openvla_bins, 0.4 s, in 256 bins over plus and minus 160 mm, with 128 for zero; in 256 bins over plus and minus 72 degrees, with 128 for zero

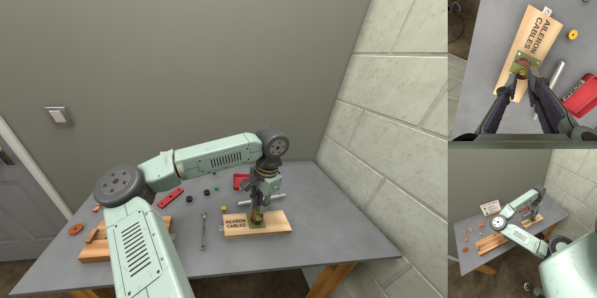R 121 191 544, -1 86 51, -50 -45 74, 19. Base. Camera 549, 0 -86 -51

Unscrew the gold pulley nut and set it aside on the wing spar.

128 132 130 128 128 128 41 128 128 128
